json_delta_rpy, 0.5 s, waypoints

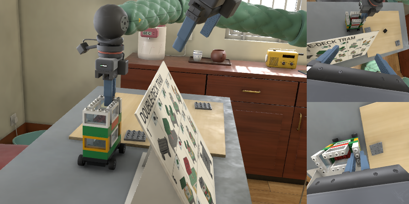R 948 99 146, 0 0 -100, -33 -94 0, 14. L 788 306 349, 26 -43 -87, -67 -73 16, 110. Base. Camera 997 1032 440, -17 -94 -30, -99 16 5

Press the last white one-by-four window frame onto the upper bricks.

{"right": {"rotation": {"roll": 0.1, "pitch": 0.3, "yaw": 0.4}, "grip": 0.00}, "left": {"position": {"x": 0.9, "y": 0.3, "z": -0.7}, "rotation": {"roll": 0.1, "pitch": -0.1, "yaw": 0.0}}}
